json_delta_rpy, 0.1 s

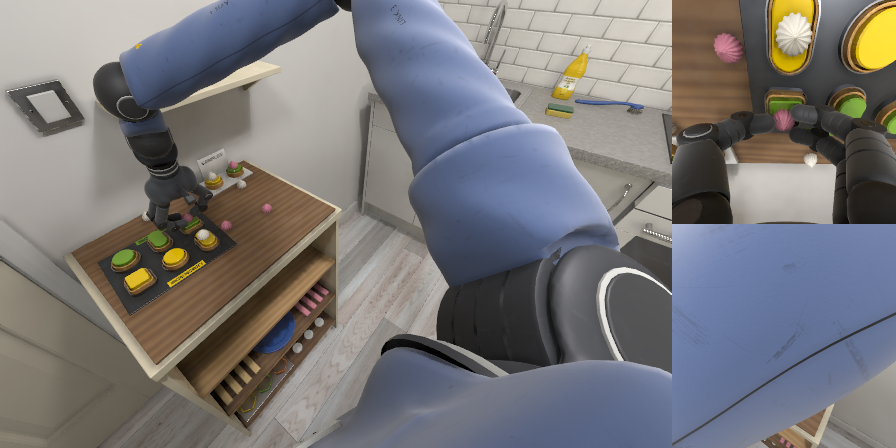R 787 -81 49, 22 3 -97, -15 99 0, 17, tips 0 -22 158, 15 17 160, -15 17 160. Base. Camera 119 -56 563, 54 -45 -71, -64 -77 0

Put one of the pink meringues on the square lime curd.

{"arm": {"position": {"x": 0.1, "y": -0.1, "z": 0.4}, "grip": 0.13, "thumb": {"thumb_x": 0.0, "thumb_y": -2.1, "thumb_z": 0.0}, "index": {"index_x": 0.0, "index_y": 2.0, "index_z": 0.0}, "middle": {"middle_x": 0.0, "middle_y": 2.0, "middle_z": 0.1}}}
